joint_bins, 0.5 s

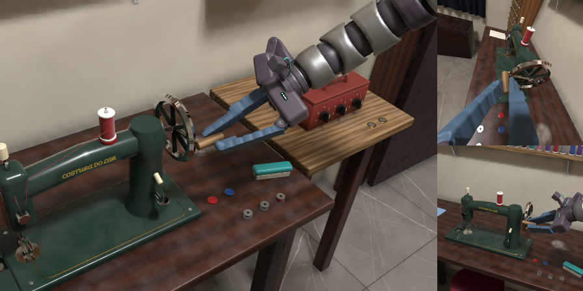R joints -33 17 27 22 51 12 20, 616 365 974, 24 81 -54, 92 0 40, 19. Torso joints 241. Camera 35 846 1553, 59 -51 -62, -60 -80 9

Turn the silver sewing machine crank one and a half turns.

145 131 98 114 129 142 190 24 128
